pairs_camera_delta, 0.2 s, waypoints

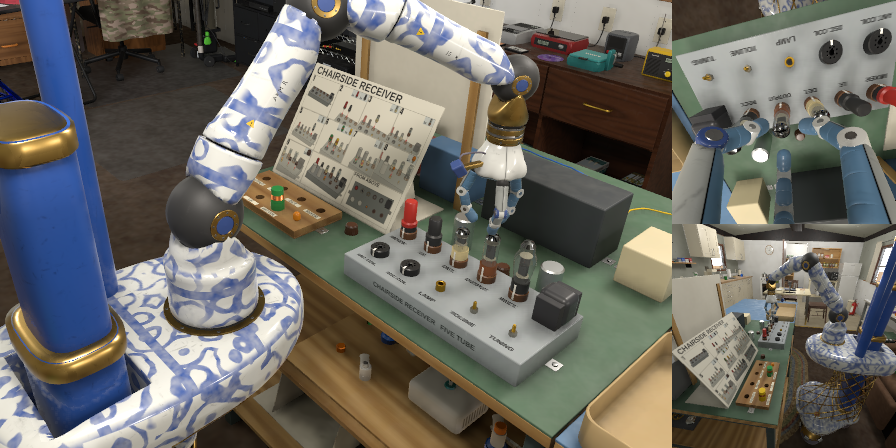R 269 -9 1113, -4 87 49, 0 -49 87, 40, tips 0 -28 146, 24 14 146, -24 14 146. Base. Camera 1528, 3 -86 -51

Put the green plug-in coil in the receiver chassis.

position x=-40 y=-11 z=+30 rotation rx=+0.1 ry=+1.5 rz=+1.4 grip=+1 thumb thumb_x=+0 thumb_y=+0 thumb_z=+0 index index_x=+0 index_y=+0 index_z=+0 middle middle_x=+0 middle_y=+0 middle_z=+0 | base forward=+0 left=+0 turn_left=+0.0
